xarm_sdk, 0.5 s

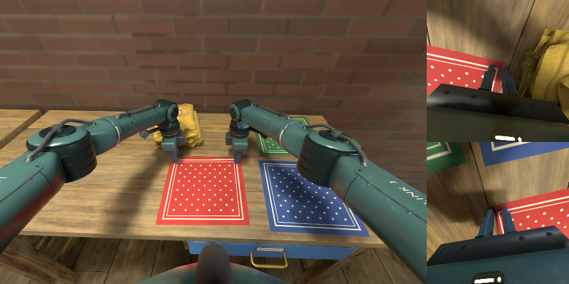R 610 -87 833, -1 0 -100, -100 1 1, 19. L 613 144 833, 0 -1 -100, 100 0 0, 19. Base. Head 0 42. Camera 111 0 1362, 74 0 -67, 0 -100 0
right.set_servo_cartesian([610.5, -87.3, 832.8, 179.2, -0.2, -90.4])
right.set_gripper_position(145)
left.set_servo_cartesian([613.1, 144.0, 833.0, 180.0, 0.4, 89.8])
left.set_gripper_position(145)
base.move(0.0, 0.0, 0.0)
head.move(0.1, 42.0)

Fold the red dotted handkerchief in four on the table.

right.set_servo_cartesian([605.0, -87.9, 827.9, 179.1, -0.5, -90.3])
right.set_gripper_position(64)
left.set_servo_cartesian([607.1, 144.7, 829.0, 180.0, 0.4, 89.8])
left.set_gripper_position(65)
base.move(0.1, 0.0, 0.0)
head.move(0.1, 42.2)
